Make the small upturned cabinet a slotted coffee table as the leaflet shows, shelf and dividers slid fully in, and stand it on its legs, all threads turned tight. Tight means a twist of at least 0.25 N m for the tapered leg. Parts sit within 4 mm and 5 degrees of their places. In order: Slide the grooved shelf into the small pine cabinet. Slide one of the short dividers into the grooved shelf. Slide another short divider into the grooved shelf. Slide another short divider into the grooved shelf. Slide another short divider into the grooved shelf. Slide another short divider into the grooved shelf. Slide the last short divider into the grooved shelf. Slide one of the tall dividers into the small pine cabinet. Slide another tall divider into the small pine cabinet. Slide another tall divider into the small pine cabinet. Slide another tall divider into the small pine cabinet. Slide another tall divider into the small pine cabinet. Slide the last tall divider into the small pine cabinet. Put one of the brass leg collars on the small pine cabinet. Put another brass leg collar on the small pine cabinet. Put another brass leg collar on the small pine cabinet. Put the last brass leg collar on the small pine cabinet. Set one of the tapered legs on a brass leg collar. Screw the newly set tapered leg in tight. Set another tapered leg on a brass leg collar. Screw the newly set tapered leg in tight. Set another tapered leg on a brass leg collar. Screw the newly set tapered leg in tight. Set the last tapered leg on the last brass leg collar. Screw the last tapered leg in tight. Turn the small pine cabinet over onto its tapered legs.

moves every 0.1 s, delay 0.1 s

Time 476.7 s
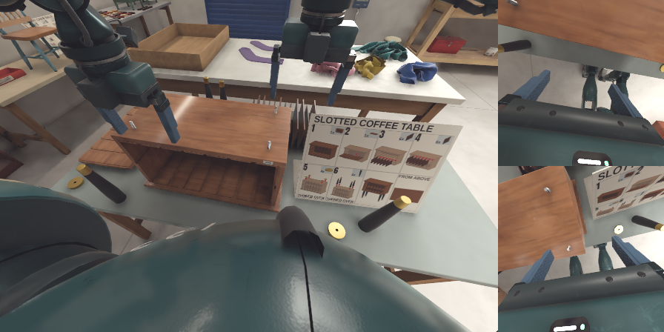C552 R530548335500600499597500477110e587506289 L451556314501600500597500477110e387495276 E513551

hold
R499500500
R495499500500502503500
R489497499500505507500e501499499
R482494498499509511500e502497498
R475491498498512516500e502497498
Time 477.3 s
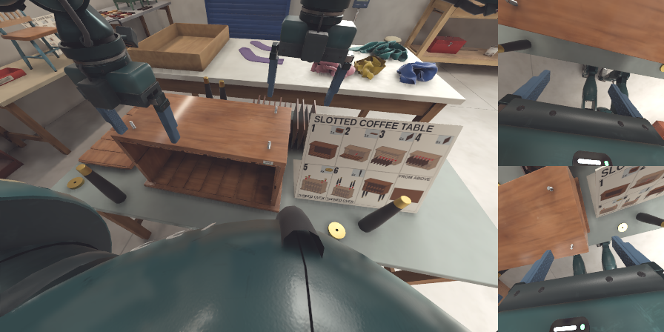C552 R527547335493600499596506472110e588505288 L451556314501600500597500477110e387495276 E513551

R467486498496516520500e503497497
R462480497493520524500e503497497
R457471497491523528500e505496496
R455461498487526531500e506496495
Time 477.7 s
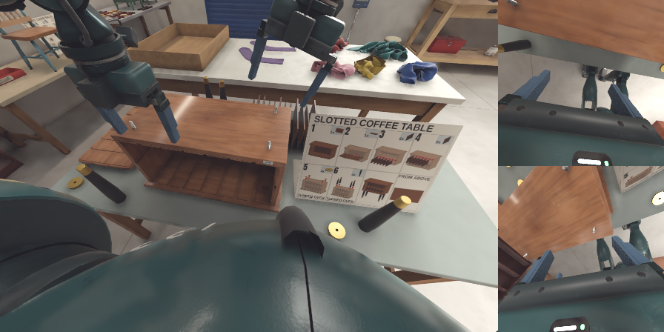C552 R512540334462592498579531447110e589504287 L451556314501600500597500477110e387495276 E513551

R456450500482528534500e506495495
R459440504477530537500e507495494
R464431508472531539500e506495494
R473423513467531541500e507496493
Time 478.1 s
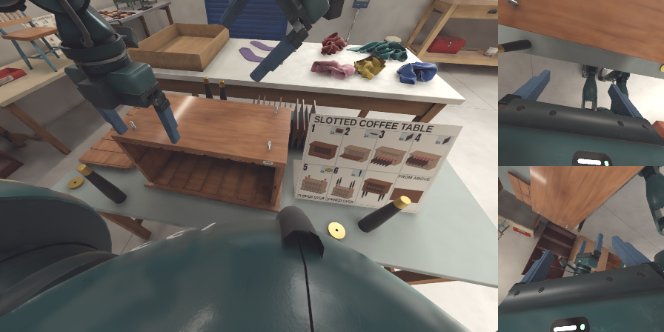C552 R493518334421561501528538412110e591501284 L451556314500600500597500477110e387495276 E513551

R485417518463529543500e508496493
R497416523459527544500e508496493
R509419528457524544500e507495493
R521426532455521545500e507496494
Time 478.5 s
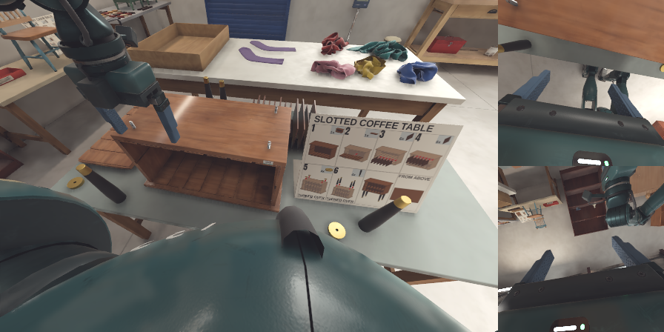C552 R488482343402509520479482404110e593499281 L451556314500600500597500477110e387495276 E513551

R532435535455518545500e507497494
R539446536456515544500
R543458535458513543500
R543471531462511540500
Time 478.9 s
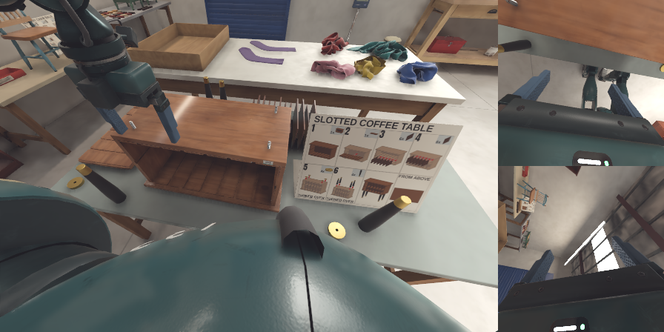C552 R502456357419472551493417445110e596496278 L451556314500600500597500477110e387495276 E513551

R542481528465509538500
R539490524469508534500
R535497519474507530500
R529501514478506526500
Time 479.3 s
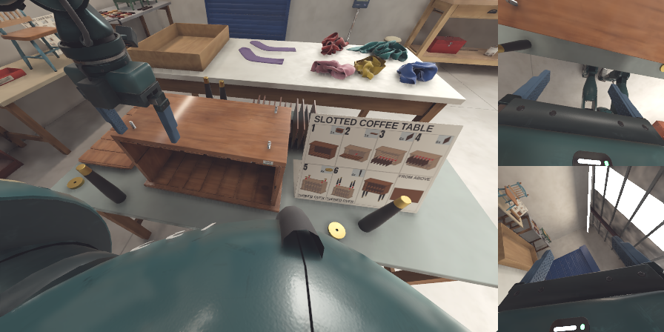C552 R520449369444467576539409490110e598495276 L451556314500600500597500477110e387495276 E513551

R523504511482504521500
R517503508487503515500e501497497
R511503505492503509500e500496497
R505501502496502505500
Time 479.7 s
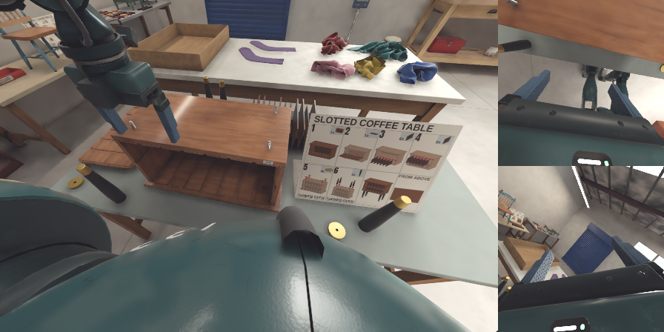C552 R529450373457473587564423508110e599495275 L451556314500600500597500477110e387495276 E513551

hold
hold
R509506495500500503500
R519513489501501507500
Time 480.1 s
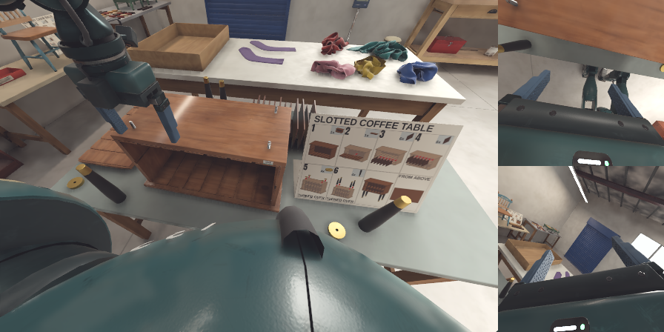C552 R530451373459474588566426509110e600497275 L451556314501600500597500477110e387495276 E513551

R531519484501503512500
R538523480501504515500
R541525477502504516500
R542526476502504516500
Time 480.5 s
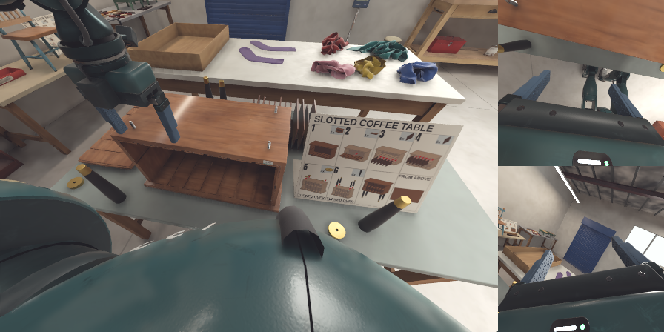C552 R544460366469466589579439505110e614515273 L451556314501600500597499477110e387495276 E513551

R543526477502504516500e526542482
R543526477502504517500e524539478
R543527476502504517500e521536475
R542528476502504517500e519534471 Le501500500
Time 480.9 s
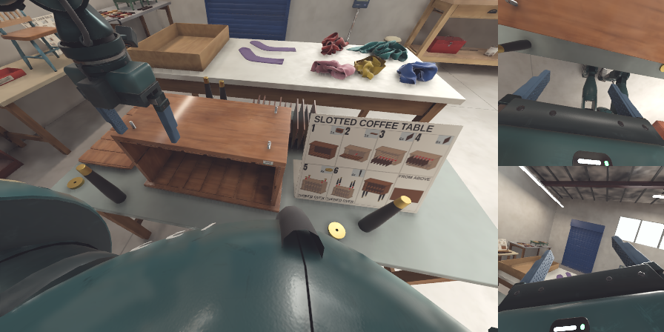C552 R563472355484458589592460498110e624532264 L451556314501600500597499477110e387495276 E513551

R543529477502504517500e517530468
R543528477502504516500e515525465
R542527477501504516500e513523464
R538525479501504515500e512518464
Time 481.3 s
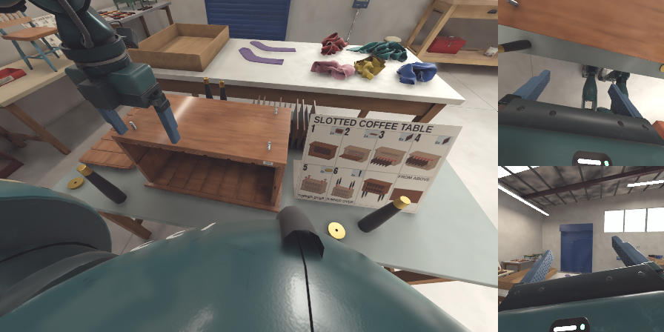C552 R581484345500454589598484492110e631544249 L451557314501600500597500477110e387495276 E513551

R529520485501503511500
R520513490501502508500
R511507495
R504503498
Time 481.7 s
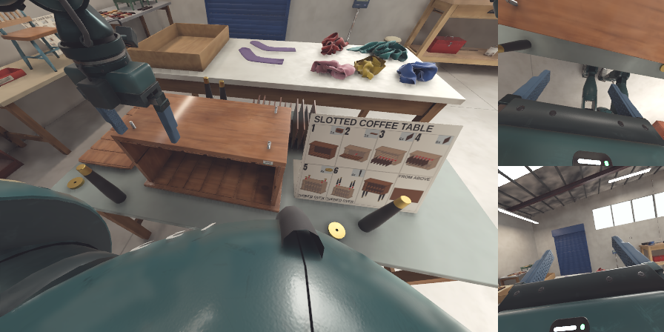C552 R592491339510454588599499488110e633547240 L451556314501600500597500477110e387495276 E513551

R501501500500500501500
hold
hold
hold
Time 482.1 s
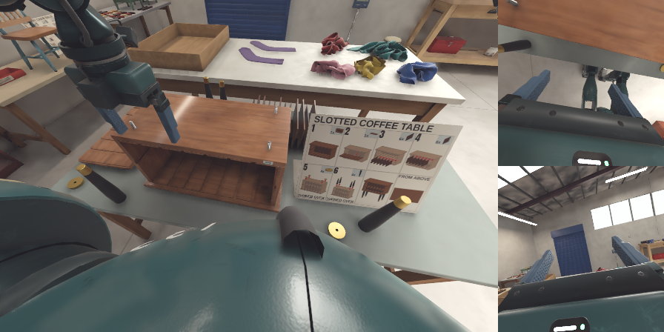C552 R593492338511454588599500488110e633547239 L451556314501600500597500477110e387495276 E513551

L501500498499499499500
L503500496497497498500
L506499493496496497500
L508499490494494496500
L511498487492492495500e502497499
